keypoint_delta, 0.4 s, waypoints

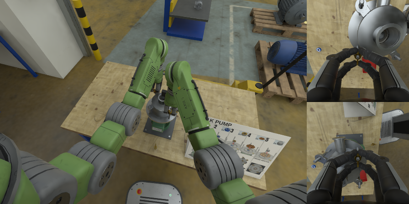R 86 613 365, 0 100 -1, -31 -1 -95, 0, tips 19 -7 146, 18 8 147, -18 7 146, -18 -8 146. L 13 613 500, 0 100 -1, -25 -1 -97, 0, tips 19 7 146, 18 -7 146, -18 -8 146, -18 7 146. Base. Head 6 56. Camera 1645, 0 83 56, 100 0 0

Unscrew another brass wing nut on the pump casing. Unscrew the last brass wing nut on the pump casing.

R500499500488499501512499501t500512494i500480490m500483492r500518490 L499499501514501496486501503t500489495i500515492m500516492r500484492 B500500500
